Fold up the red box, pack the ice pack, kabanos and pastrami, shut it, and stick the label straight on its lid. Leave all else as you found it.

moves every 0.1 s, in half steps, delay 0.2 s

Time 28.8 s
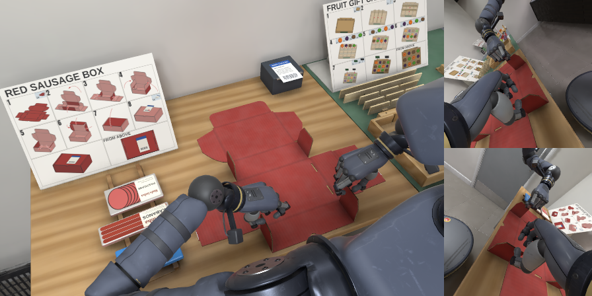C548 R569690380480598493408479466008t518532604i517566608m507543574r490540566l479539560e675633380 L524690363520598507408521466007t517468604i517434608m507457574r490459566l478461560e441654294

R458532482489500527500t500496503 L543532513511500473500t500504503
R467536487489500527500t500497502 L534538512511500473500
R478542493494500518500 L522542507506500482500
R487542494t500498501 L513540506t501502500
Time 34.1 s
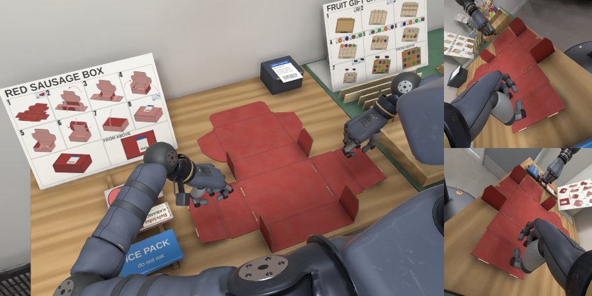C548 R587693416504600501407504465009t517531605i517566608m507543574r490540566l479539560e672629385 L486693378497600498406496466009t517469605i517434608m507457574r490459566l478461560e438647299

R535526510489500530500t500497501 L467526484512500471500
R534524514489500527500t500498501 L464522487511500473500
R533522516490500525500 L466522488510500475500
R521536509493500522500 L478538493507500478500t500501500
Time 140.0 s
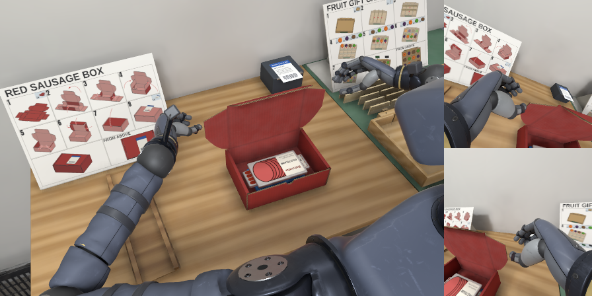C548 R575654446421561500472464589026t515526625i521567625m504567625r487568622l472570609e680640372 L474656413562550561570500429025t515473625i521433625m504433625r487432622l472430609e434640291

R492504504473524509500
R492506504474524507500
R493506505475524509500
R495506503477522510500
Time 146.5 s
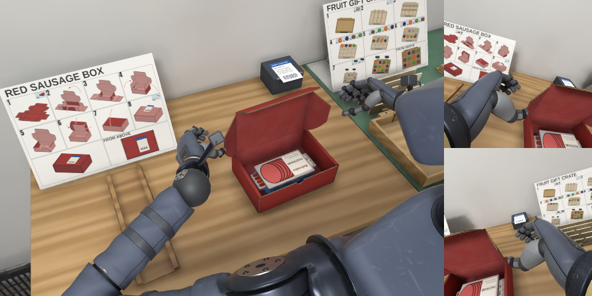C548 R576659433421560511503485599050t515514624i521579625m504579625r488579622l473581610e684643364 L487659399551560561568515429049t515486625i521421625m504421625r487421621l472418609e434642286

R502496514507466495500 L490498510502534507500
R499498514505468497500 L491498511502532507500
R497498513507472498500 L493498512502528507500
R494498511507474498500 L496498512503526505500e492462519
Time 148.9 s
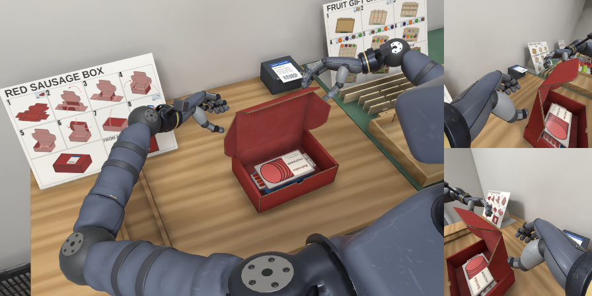C548 R558658445441569458425473561050t515514624i521579625m504579625r488579622l473581610e653647391 L493658420572569508485527405049t515486625i521421625m504421625r487421621l472418609e439639316

R481500460500496500500 L525500474
R476502469 L532500485501498498500e493488492
R471502475502500501500 L537502491
R473500479e499500502 L537500496502500501500
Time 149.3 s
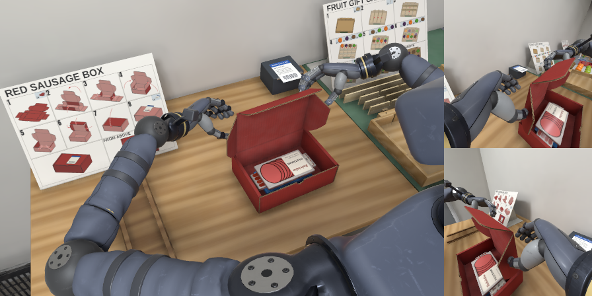C548 R555658437443569455422472556050t514514624i521579625m504579625r488579622l473581610e654649389 L497658414571569513490528405049t514485624i521421625m504421625r487421621l472418609e436637309

R477500484502500501500t501501500 L534500496t502499500
R486500489 L524500499502500501500t503499500
R492500494502500501500t502502500 L516500500t504499500
hold
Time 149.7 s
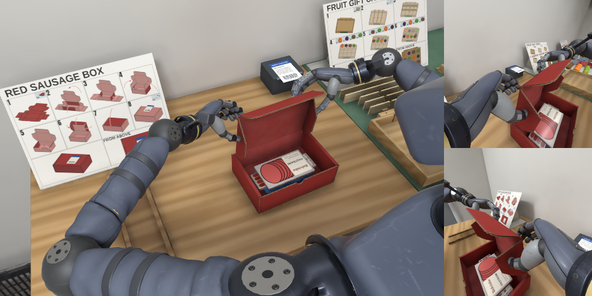C548 R549659432443569455422471555051t514513624i521579625m504579625r488579622l473581610e654649390 L505659412571569514490529405050t512487624i521421625m504421625r487421621l472418609e436635310

Rt503503500 Lt505498500
hold
Lt506498500
hold
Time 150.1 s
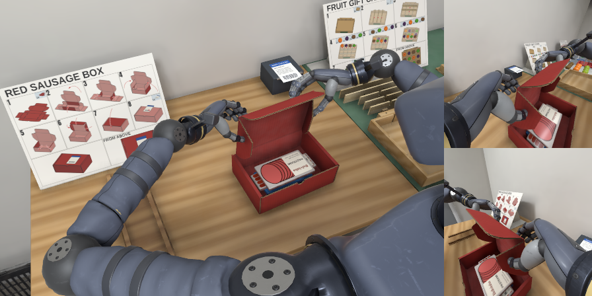C548 R548659432443569456422471555051t514513624i521579625m504579625r488579622l473581610e654649390 L506659412571569514490529405050t513487624i521421625m504421625r487421621l472418609e436635310

R500500497502500501500 L504500498503500500500
R505502484508500503500t502503500 L510502485508500503500
R512506471513500506500 L515506471513498506500t504498500
R516508464515498507500 L518508464515496507500
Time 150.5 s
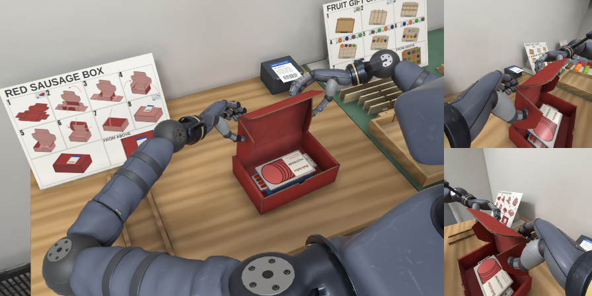C548 R548659432443569456422470555050t515514624i521579625m504579625r488579622l473581610e654650389 L506659412571569514490530405050t515486624i521421625m504421625r487421621l472418609e436635310

R516508464517498508500 L520508462515498507500
R515510468515500510500 L518512468515500507500
R515514471514500508500t501501500 L515516471515500507500t501499500
R514516473513498506500i500498500 L514516473515500507500
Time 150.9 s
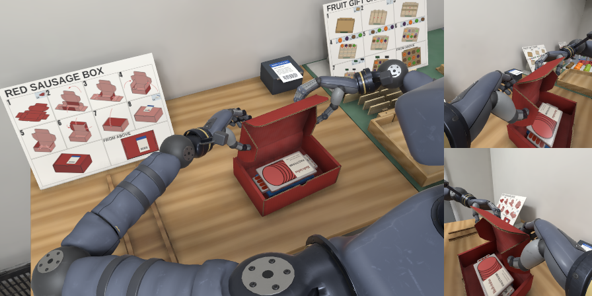C548 R551660425440571464423460550050t516515624i521580625m504579625r488579622l473581610e660652384 L510660405567571523489540409049t517486624i521421625m504421625r487421621l472418609e434634304

R514518473513498506500 L514516473515500507500t500499501
R514520473514500508500i500497500 L514516476515500507500t500499501
R514520476514500508500 L513520477515500507500t500499501
R513520477513500506500t500500501i500496500 L512520479513500506500
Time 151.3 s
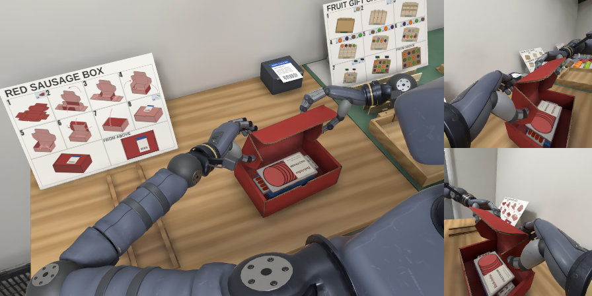C548 R555664419435571472426450544050t516515624i521581625m504579625r488579622l473581610e667655375 L513664399563571532487550415049t516485624i521420625m504421625r487421621l472418609e434638297

R510518480512500504500 L509518482511500506500t501500500
R508512486508500503500t500501500i500495500 L507512488508500503500t501500500
R503508492e506500492 L505508494
Re503496500 L502504497502500501500
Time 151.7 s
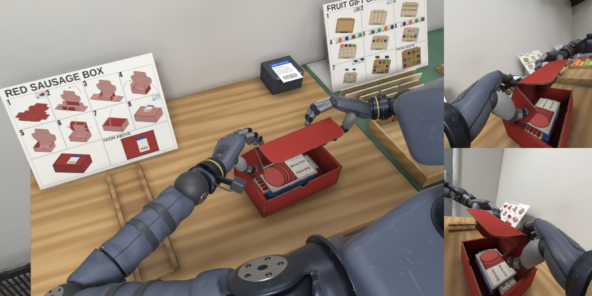C548 R557667415432571479428443540051t515514625i521581626m504579625r488579622l473581610e670657370 L515668395560571538484557419049t515485625i521420625m504421625r487421621l472418609e435643293

Ri500495499 Lt501499499
hold
R501502498i500495499
hold
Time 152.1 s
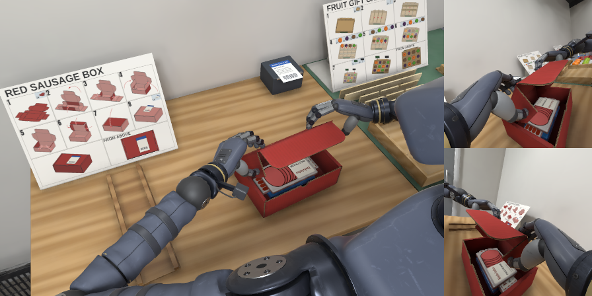C548 R557668414432570480429442539051t514513625i521580626m504579625r488579622l473581610e671657370 L515669394559570540483559421050t515486625i521420625m504421625r487421621l472418609e436645291

Lt502499500
R504502498t502503499 L501500498
R516512492498498499500 L507510485498498499500
R531524484496496499500i499494500 L512522469495496496500t502498500
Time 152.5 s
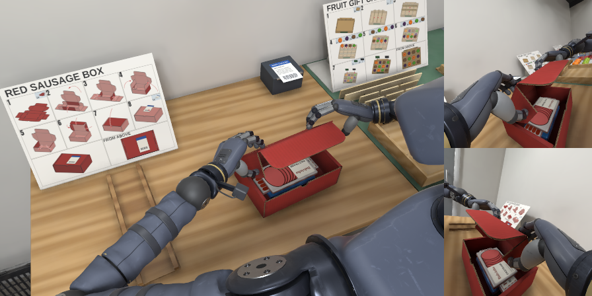C548 R557668414432570480429442539051t514513625i521580625m504579625r488579622l473581610e671657369 L515669394559570539484558421050t514486624i521420625m504421625r487421621l472418609e436645291

R539528480494496498500 L513526461494496498500
R536528480492496497500t501502500 L511526463492496497500
R525524484488498493500 L511524473486498492500t499500500
R513522487480500490500t500501501 L508520483480500490500t499501500
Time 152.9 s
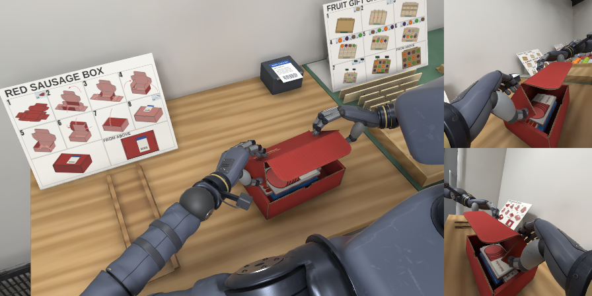C548 R563673411433570477427444539049t516515624i521579625m504579625r488579622l473581610e674657365 L517673388559571539486556419049t516485624i521420625m504421625r487421621l472418609e438650286

R506518489477500487500 L506518489477500490500
R505514491480500490500 L505516491479500491500
R503508492488500493500t501501500i500501500 L503510492487500494500
R502506494492500497500i500504500 L502506494492500497500
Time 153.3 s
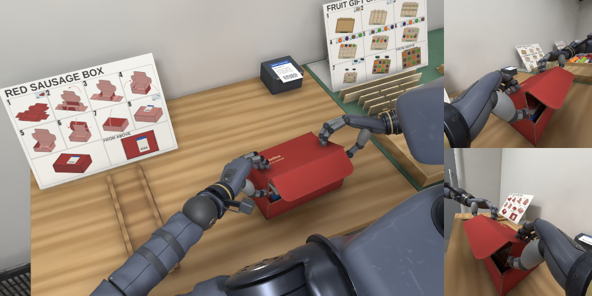C548 R567677407438571467423454545048t515515624i521575625m504580625r488580622l473581610e677654365 L519677384564571530491546412049t516485624i521421625m504420625r487420621l472418609e438650284

Rr500498499 L502504497
R500500497498500499500i500503500 L501502498
R498500499 Lr501503501
Rr500497500
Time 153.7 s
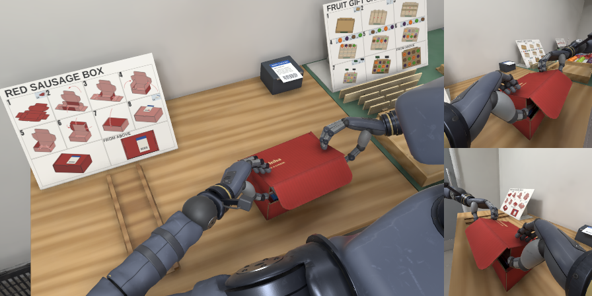C548 R568679406440571462422460548050t515514625i521578625m504580625r488582622l473581610e677653365 L519679382566571525492540409049t516485624i521421625m504421625r487418621l472418609e438649284

R499496502498500499500 L500496500498502499500r501504500
R501476508489500494500 L495474509489502494500r500505500
R503454515482502491500 L490452520479502491500t499505500i500496500m500495500r500500499l500496500e477448538
R503442515480506487500t501502500e505456529 L485448526480506497500t499512500i500489500m500488500r500489500l501492500
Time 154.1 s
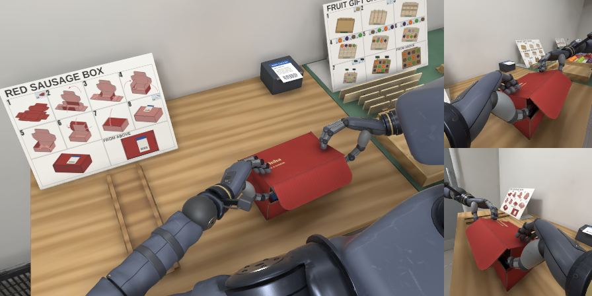C548 R568678406441571461421462549050t515514625i521579625m504580625r488580621l473581610e677652367 L519678382567571524492539408049t516486624i521421625m504421625r488419622l472418609e436647286

R499436507481510485500t500499500e507450526 L482456529485510503500r500488500
R495430496485514483500e510446523 L482466532493516515500t500507500
R490428487488516480500t499499500r500501500e505452522 L481474534499520524500l500497499
R478436480491516483500e497464523 L480478538502522527500
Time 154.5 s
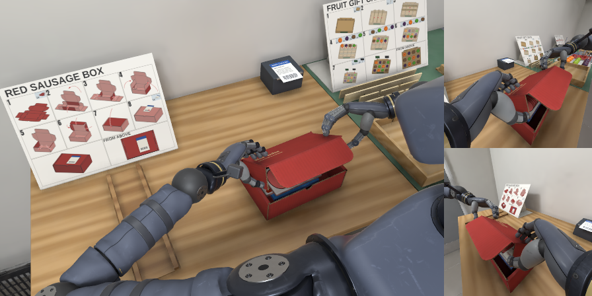C548 R568667408445570454421475556049t516516625i521579625m504580625r488579621l473581610e678644371 L516668387569572512488527404068t514495624i521412625m504411625r488412622l473410609e433638293

R466452476494514485500 L479480540503522528500
R452474470 L482484539503522528500
R439490467497502498500 L486488540503524528500
R433500465498502499500 L494498543507524526500
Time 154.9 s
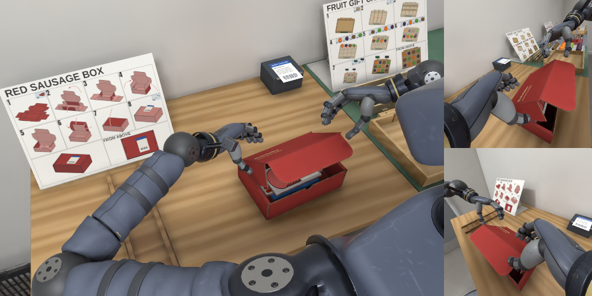C548 R564653404450574455426490566050t515515624i521579625m504580625r488579621l473581610e677636377 L512664395554584502468523408073t515497624i521410625m504409625r488409622l473408608e434635304

R432502464 L503508545510524523500
R430504463 L510518549511526521500
R435504466 L516526551515528520500
R460502479 L520532552516528518500
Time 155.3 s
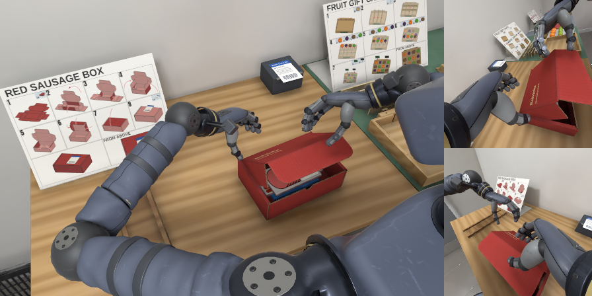C548 R549652397450574455427492567050t515515624i521579625m504580625r488580621l473581610e667641385 L510664404537593498447519417073t515497624i521410625m504409625r488409622l473408608e438634318

L523534551516528515500
L524534550516528515500
L523538546516526515500
L518544535513522513500
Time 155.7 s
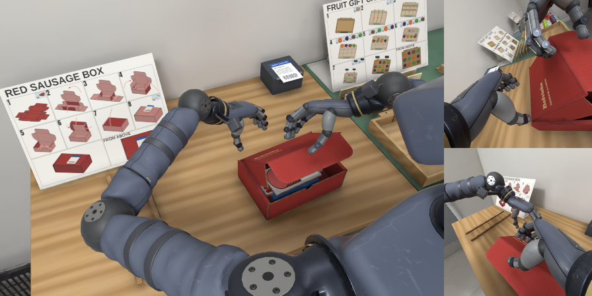C548 R540653392450574455427492567050t515515624i521579625m504580625r488580621l473581610e658645389 L513671416524597502428519433073t515497624i521410625m504409625r488409622l473408608e447637331

L514548521508516509500
L509554507e515516507
L507560495503502502500
L505558491
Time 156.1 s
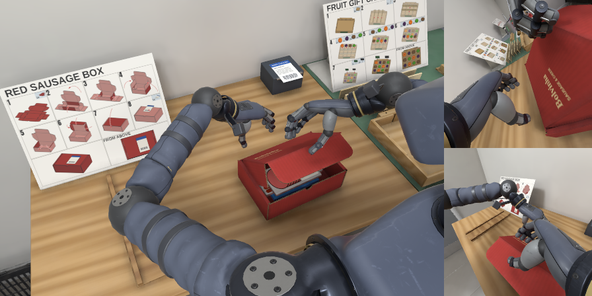C548 R540653393450574455427492568050t515515624i521579625m504580625r488580621l473581610e659645389 L518682424516598508416517449073t515497624i521410625m504409625r488409622l473408608e455642339

L505554491
L502536494
L501516496
L501504498
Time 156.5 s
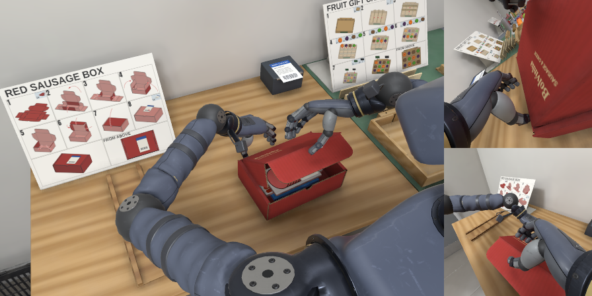C548 R540653392450574455427492568050t515515624i521579625m504580625r488580621l473581610e659645389 L519693423515598509415517450073t515497624i521410625m504409625r488409622l473408608e456646337

hold
hold
hold
R501514496502500501500 L501500498
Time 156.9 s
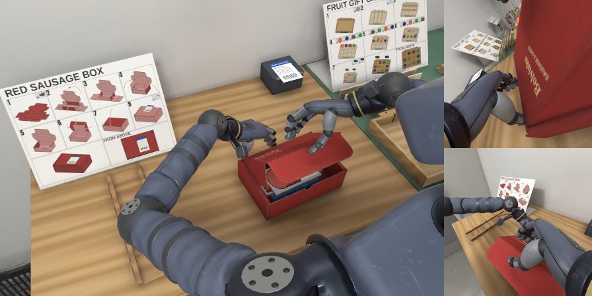C548 R540653392450574455427492568050t515515624i521579625m504580625r488580621l473581610e659645389 L519695422515598509415517450073t515497624i521410625m504409625r488409622l473408608e457647337

R503528492503500502500 L504500495
R505534491502500504500 L503500492
R506534489503500505500 L503498492500502500500
R507534488507500508500
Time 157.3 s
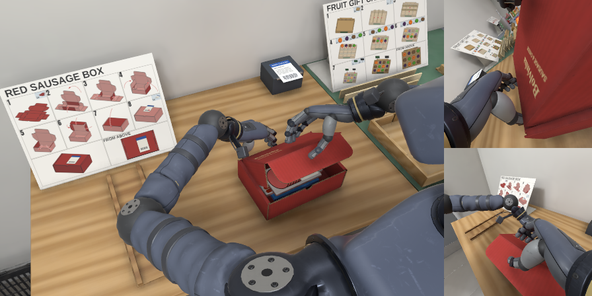C548 R541657391449574456427490567050t515515624i521579625m504580625r488580621l473581610e660646387 L519695422515598509415517450073t515497624i521410625m504409625r488409622l473408608e457647337

R507532488511500511500
R506532492515500517500 L501500498
R503532500518500519500 Lt501500500
R500524503516500518500
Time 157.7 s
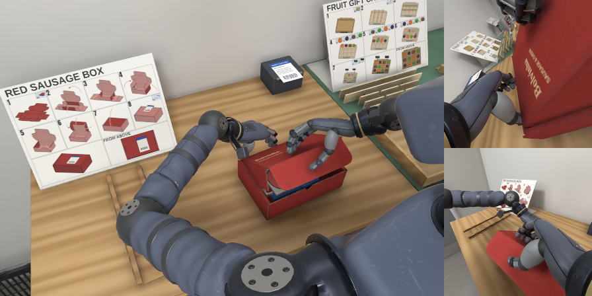C548 R542665389442572462428478566050t516514625i521579625m504580625r488580621l473581610e666651380 L520695421515598509415517451072t514497624i521410625m504409625r488409622l473408608e456647336

R499516504513502516500 Lt502500500
R499514504513502516500
R499514507515500517500
R496518512516500518500t498502499 Lt503500500
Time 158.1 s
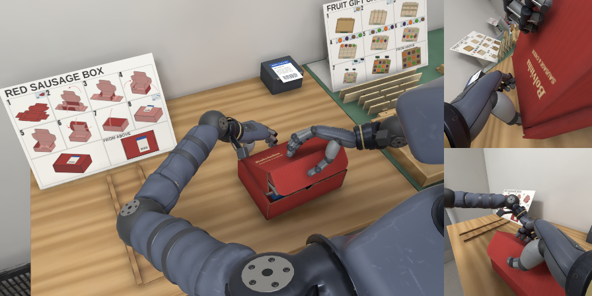C548 R542669390434569469432463563052t516513625i521579625m504580625r488580621l473581610e668653376 L520695421515598509415517451072t514497624i521410625m504409625r488409622l473408608e456647336

R493526515518500519500t497503499
R499534507515500517500 Lt503500500
R504538498514502514500t495504500 Lt503500501
R506534492514502514500t495504500
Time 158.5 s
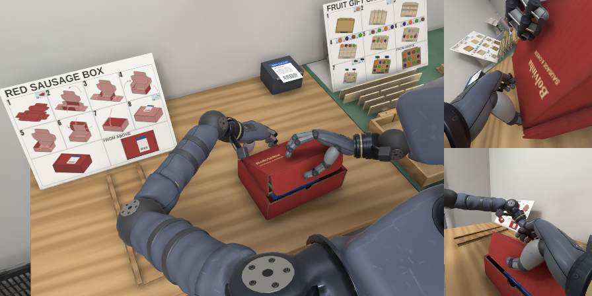C548 R541673392426563477438447557052t518512624i521579625m504580625r488580621l473581610e670654373 L520695421515598509415517451072t514497624i521410625m504409625r488409622l473408608e456647336

R506526492512500514500t494505500 Lt503500501
R504516495508500509500
R501508498505500507500t495506500 Lt504500500
hold
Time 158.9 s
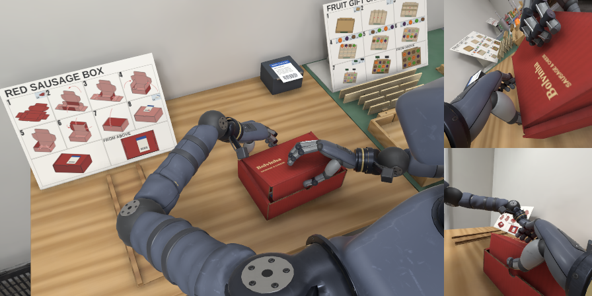C548 R542679390420557483443436552053t516512624i521579625m504580625r488580621l473581610e671655371 L520695421515598509415517451073t514497625i521410625m504409625r488409622l473408608e456647336

R500500503t496507499
Rt496508499 Lt503499500
hold
R499500502500502500500t496508499
R498496496499506492500t496509499
